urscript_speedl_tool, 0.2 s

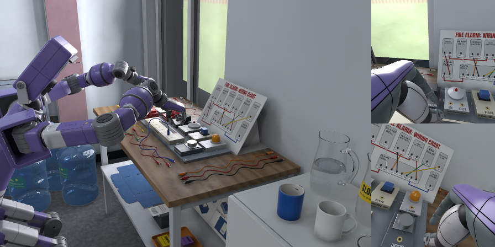R -31 575 1483, 11 98 17, 97 -15 22, 7, tips 15 31 124, 15 64 126, 7 43 74, -10 40 66. L -152 540 1773, 48 83 -29, -62 9 -78, 7, tips 15 -31 125, 16 -62 126, 6 -44 74, -10 -40 66. Base. Camera 1552, 0 36 93, 100 -1 0

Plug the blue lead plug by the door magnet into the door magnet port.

speedl(in_tool([-0.012, -0.038, 0.050, -0.08, -0.64, -0.33]), a=5) # right
rq_move(237) # right
set_thumb([0.000, 0.000, 0.000]) # right
set_index([0.000, 0.000, 0.000]) # right
set_middle([0.000, 0.000, 0.000]) # right
set_ring([0.000, 0.000, 0.000]) # right
speedl(in_tool([-0.092, -0.051, -0.056, 0.00, 0.00, 0.00]), a=5) # left
rq_move(236) # left
set_thumb([0.000, 0.000, 0.000]) # left
set_index([0.000, 0.000, 0.000]) # left
set_middle([0.000, 0.000, 0.000]) # left
set_ring([0.000, 0.000, 0.000]) # left
set_base([0.000, 0.000, 0.00])
